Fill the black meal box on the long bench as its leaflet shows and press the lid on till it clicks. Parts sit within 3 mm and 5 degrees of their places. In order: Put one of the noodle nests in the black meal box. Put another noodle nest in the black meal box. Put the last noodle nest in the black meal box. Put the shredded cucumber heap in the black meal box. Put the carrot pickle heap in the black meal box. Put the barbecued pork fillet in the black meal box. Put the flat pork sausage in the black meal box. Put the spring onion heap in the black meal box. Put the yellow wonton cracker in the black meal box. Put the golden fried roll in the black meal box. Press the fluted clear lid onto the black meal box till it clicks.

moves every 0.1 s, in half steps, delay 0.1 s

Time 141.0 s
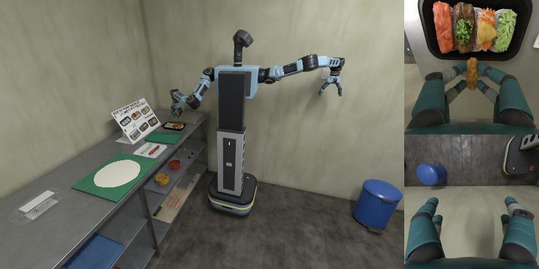C527 R737615613500600500407500537112t519434631i519566631m481566631r481434631e670553577 L435674682500600501407500536015t519516631i519485631m481484631r481515631e481622621

L534508397e588496447
L527514418e576502464
L521518436e559500475
L513516462
L505510481
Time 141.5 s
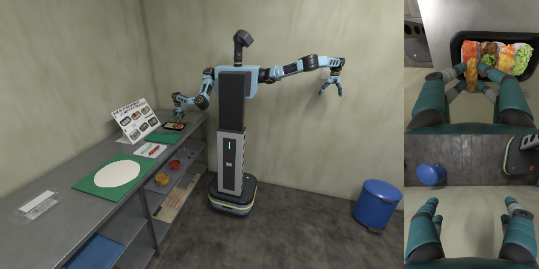C527 R737615613500600500407500537112t519434631i519566631m481566631r481434631e670553577 L441676665501600501407500536015t519516631i519485631m481484631r481515631e496621613

hold
hold
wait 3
L497500502
hold
hold
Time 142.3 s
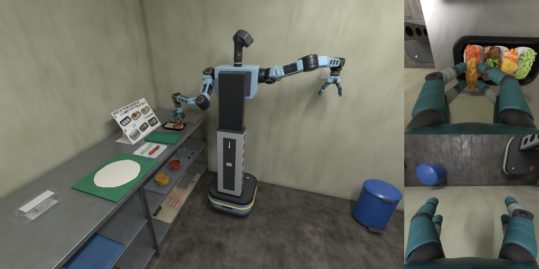C527 R737615613500600500407500537112t519434631i519566631m481566631r481434631e670553577 L441676664501600500407500536015t519516631i519485631m481484631r481515631e496621613

L498500504
hold
hold
hold
L498514501500502500500
L496528501
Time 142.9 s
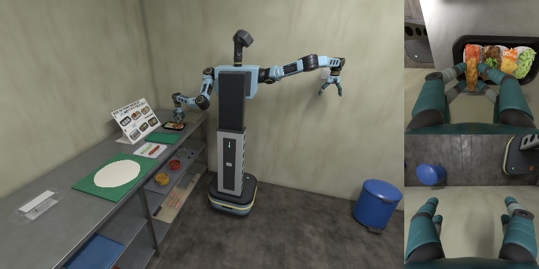C527 R737615613500600500407500537112t519434631i519566631m481566631r481434631e670553577 L441676665501600500407500536015t519516631i519485631m481484631r481515631e496621613

L496538501499502498500
L497540502
L500536503
L500528503i500502499r500497499
L498518501t500499500i500501500m500501500r500499500
